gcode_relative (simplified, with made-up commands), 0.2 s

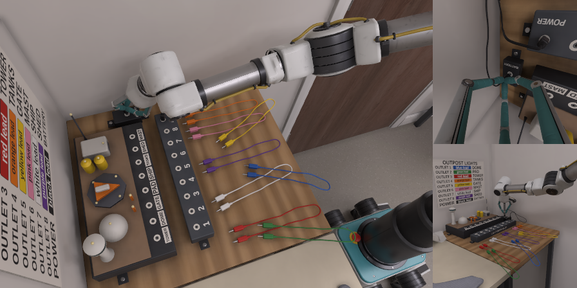R 791 -553 70, 34 -44 -83, 43 86 -28, 0, tips 0 -8 200, 3 2 200, -6 3 200. Base. Camera 756 39 802, -20 -47 -86, -95 32 5

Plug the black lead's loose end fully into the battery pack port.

G91 G1 X0.8 Y0.7 Z-1.4
M100 (thumb) 0.0 2.8 -1.4
M100 (index) -3.5 -2.6 -1.9
M100 (middle) 3.7 -1.8 -1.9
